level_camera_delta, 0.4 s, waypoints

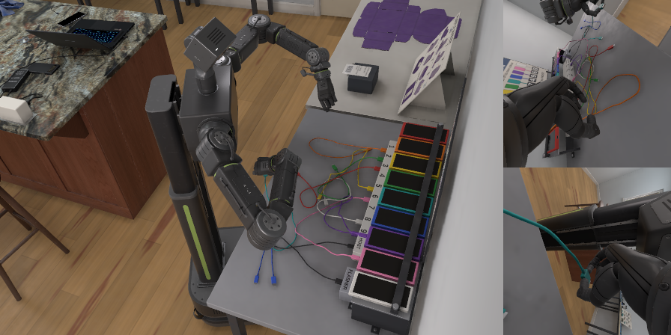R -95 1293 1234, 6 83 56, -99 0 11, 6, tips 14 26 90, 15 50 92, 6 38 53, -9 36 47, -19 35 43. L 166 1228 1500, 34 94 -6, 17 0 99, 15, tips 14 -20 91, 14 -59 92, 6 -37 62, -8 -34 56, -17 -33 50. Base. Camera 1370, -8 71 70, 99 11 0

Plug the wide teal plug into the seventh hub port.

R548525471501508500494t501512494i503487492m500500500r500500500l500500500 L500500500500500500499t500500500i500500500m500500500r500500499l500500499 B500500500
